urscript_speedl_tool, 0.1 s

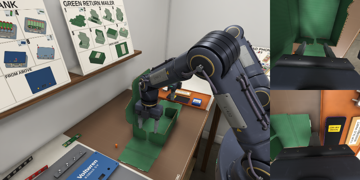R 238 553 992, 0 100 0, 45 0 89, 0. L 60 510 644, 0 100 1, 90 1 -44, 62. Base. Camera 593, 0 45 89, 100 0 0

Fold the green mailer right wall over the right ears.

speedl(in_tool([-0.001, -0.041, 0.017, 0.00, 0.00, 0.00]), a=5) # right
rq_move(255) # right
speedl(in_tool([0.000, 0.000, 0.000, 0.00, 0.00, 0.00]), a=5) # left
rq_move(107) # left
set_base([0.000, 0.000, 0.00])
